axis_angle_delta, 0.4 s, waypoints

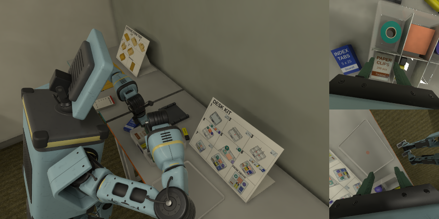R 340 -251 230, -1 0 -100, -94 34 1, 56. L 424 95 67, 13 1 -99, -1 -100 -1, 54. Base. Camera 65 -810 1012, 37 67 -65, 85 -52 -6

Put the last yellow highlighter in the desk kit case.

right position: 8.3 7.2 -3.2; gripper: 4.8
left position: -3.2 5.7 8.7; rotation: -0.11 0.98 0.14 2.8
